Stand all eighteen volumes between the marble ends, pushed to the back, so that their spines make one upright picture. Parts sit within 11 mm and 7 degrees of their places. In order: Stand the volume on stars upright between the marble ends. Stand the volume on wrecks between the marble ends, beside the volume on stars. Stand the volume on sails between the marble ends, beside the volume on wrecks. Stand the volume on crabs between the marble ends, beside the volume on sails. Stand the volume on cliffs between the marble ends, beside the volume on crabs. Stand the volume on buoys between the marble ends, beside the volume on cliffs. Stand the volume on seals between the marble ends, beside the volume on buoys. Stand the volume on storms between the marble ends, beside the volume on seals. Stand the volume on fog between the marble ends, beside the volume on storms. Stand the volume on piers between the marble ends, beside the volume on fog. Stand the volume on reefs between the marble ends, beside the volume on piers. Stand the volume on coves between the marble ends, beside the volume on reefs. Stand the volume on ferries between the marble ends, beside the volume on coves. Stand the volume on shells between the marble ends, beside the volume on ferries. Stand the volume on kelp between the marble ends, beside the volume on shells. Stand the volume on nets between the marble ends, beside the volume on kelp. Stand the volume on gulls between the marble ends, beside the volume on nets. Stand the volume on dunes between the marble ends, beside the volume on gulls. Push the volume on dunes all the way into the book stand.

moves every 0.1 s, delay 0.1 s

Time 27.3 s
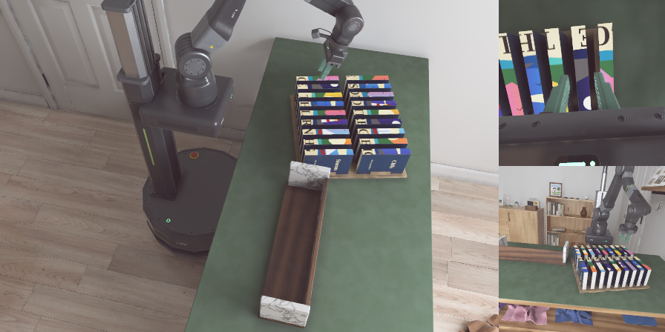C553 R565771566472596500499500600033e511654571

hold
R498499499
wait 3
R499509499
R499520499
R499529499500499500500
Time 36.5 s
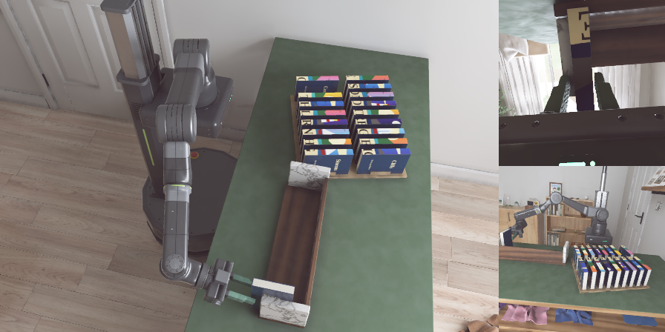C553 R501789369593529477524501597033e451715457

R476492512501499509500
R488499516501498513500
R503501524502498515500
R516500533502498515500
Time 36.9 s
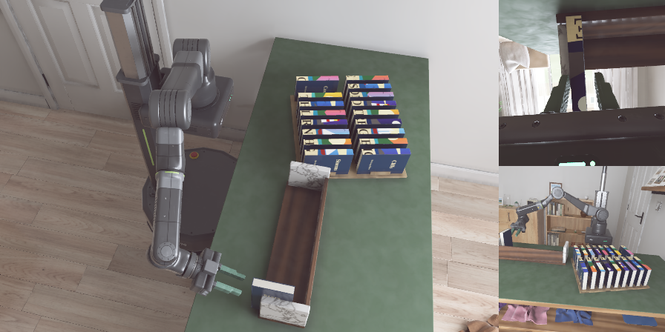C553 R493787374588542479522502598033e448705460

R526496540501498513500
R531494542501499510500
R534493542501499508500
R535492542501499508500
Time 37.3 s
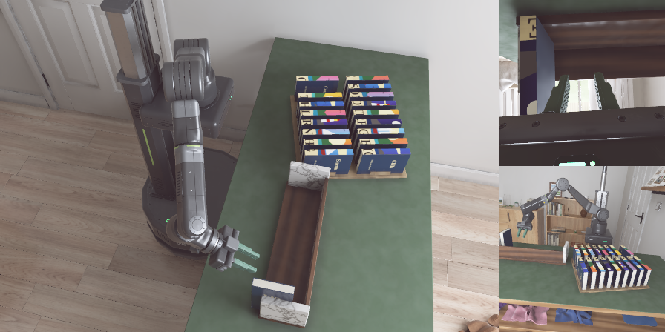C553 R504786390580557481520504598033e458688468

R535492542501499507500
R535491542501499506500
R534491542501498507500
R534491542501498507500
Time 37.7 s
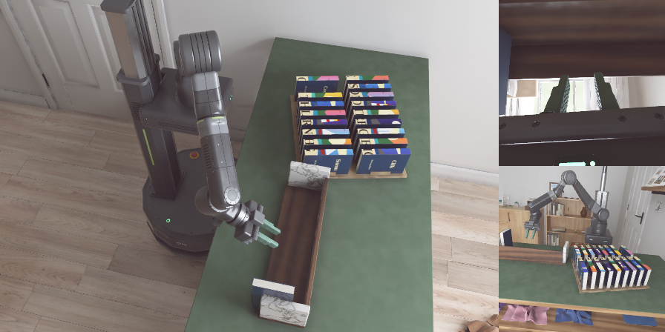C553 R520782408574565483518505598033e468675479

R535492541501499506500
R535492541501499506500
R534491542501499507500
R534491542501499507500
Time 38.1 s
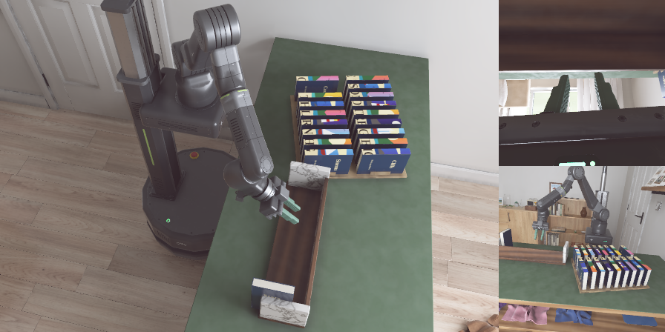C553 R535779425568572486516505599033e479666491

R534492542501499507500
R534493542501499508500
R533494542501499509500
R533494542501499510500
